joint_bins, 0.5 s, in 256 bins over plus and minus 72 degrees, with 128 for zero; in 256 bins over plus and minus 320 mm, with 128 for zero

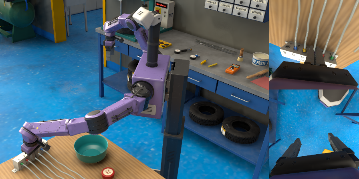R joints 160 -16 -39 115 49 -73 -29, 402 -407 1057, 0 0 -100, 0 100 0, 94. L joints 98 65 63 70 -45 -76 -1, 566 469 849, 14 -22 -97, 35 92 -16, 8. Torso joints 724. Base. Camera -141 1558 1951, 16 -85 -50, -98 -20 3

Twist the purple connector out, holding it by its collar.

128 128 128 128 128 128 128 255 120 121 131 107 155 112 119 0 128 128 128 128
